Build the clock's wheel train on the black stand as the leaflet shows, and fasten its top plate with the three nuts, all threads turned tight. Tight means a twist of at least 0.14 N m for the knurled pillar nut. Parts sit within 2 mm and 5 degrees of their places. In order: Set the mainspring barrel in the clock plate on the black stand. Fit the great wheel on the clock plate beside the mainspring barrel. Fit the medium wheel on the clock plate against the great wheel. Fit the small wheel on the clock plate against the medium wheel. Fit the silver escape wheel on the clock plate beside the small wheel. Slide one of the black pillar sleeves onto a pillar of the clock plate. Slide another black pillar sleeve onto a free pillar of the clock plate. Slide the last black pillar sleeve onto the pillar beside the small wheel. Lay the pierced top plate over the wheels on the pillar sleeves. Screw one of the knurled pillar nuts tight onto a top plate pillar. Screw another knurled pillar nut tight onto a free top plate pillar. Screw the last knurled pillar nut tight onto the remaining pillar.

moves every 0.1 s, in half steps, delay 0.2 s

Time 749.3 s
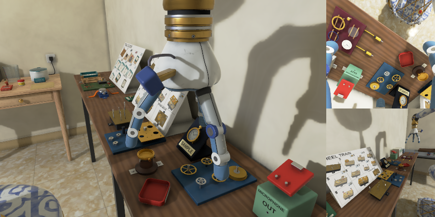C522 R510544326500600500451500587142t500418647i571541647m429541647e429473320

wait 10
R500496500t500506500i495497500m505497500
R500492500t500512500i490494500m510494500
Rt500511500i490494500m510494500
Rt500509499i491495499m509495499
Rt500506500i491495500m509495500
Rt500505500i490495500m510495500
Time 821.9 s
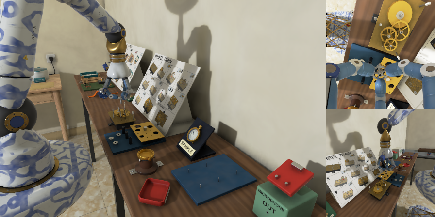C522 R456579463500600499596500529021t500481632i516509632m484509632e427476398

R497534503
R498518499
hold
hold
hold
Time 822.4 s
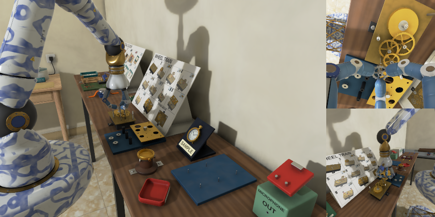C522 R455588464500600500596500530021t500481632i516509632m484509632e430478402

R502500501
R503500503
R503502500
R501504498
R500508500m502498498
R500510500
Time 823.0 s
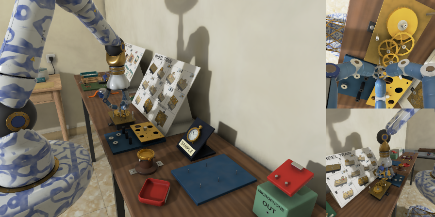C522 R455588464500600500596500529021t500481632i516509632m484509632e430478403

hold
hold
R500500500
hold
hold
R500506500
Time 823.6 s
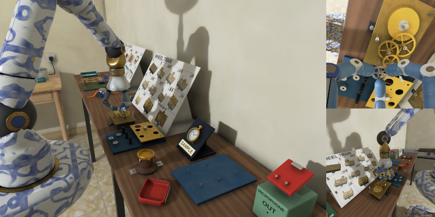C522 R455590465500600500596500529021t500481632i515509632m484508632e430479403

R500514500
R500520500
R501522498
R501520498
R500518500
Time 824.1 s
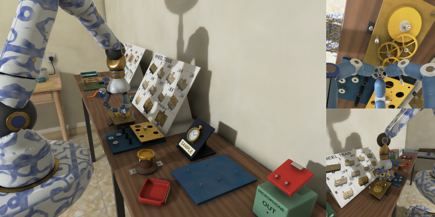C522 R455594465500600500596500529021t500480632i515509632m484508632e432480405

R500514500
R500510500
hold
Ri498498498
hold
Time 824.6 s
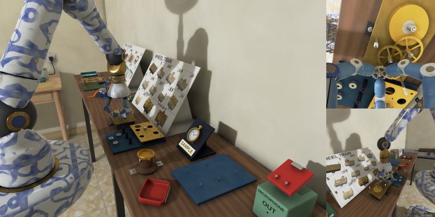C522 R455597465500600500596500529021t500480632i515509632m484508632e433481407

hold
Rt500501500i499499499m501499499
Rt500501500i500500501m500500501
Rt500499500i501501500m499501500
Rt500498500i502501500m498501500
